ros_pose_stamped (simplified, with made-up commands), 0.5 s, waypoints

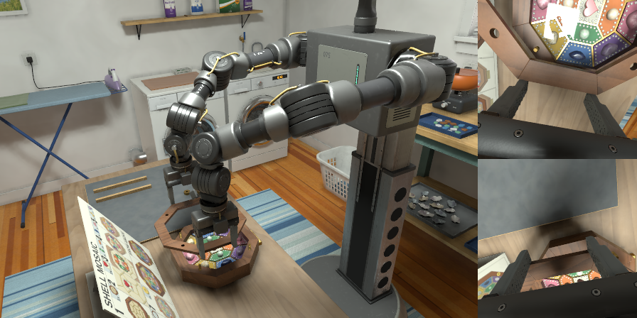R 636 -114 134, 0 -3 -100, -100 0 0, 80. L 638 159 135, 0 3 -100, -100 0 0, 80. Base. Camera 879 836 763, -37 -81 -46, -90 44 -5
right_pose: {position: {x: 0.6363, y: -0.1140, z: 0.1338}, orientation: {x: 0.705, y: -0.709, z: 0.012, w: 0.012}}
right_gripper: {position: 0.0799}
left_pose: {position: {x: 0.6378, y: 0.1595, z: 0.1346}, orientation: {x: -0.706, y: 0.709, z: 0.009, w: 0.010}}
left_gripper: {position: 0.0804}
base: {forward: 0.0000, left: 0.0000, turn_left: 0.000}

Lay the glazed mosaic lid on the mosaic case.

right_pose: {position: {x: 0.6352, y: -0.1035, z: 0.1356}, orientation: {x: 0.710, y: -0.704, z: 0.001, w: -0.001}}
right_gripper: {position: 0.0800}
left_pose: {position: {x: 0.6375, y: 0.1444, z: 0.1365}, orientation: {x: -0.701, y: 0.713, z: -0.002, w: -0.001}}
base: {forward: 0.0000, left: 0.0000, turn_left: 0.010}
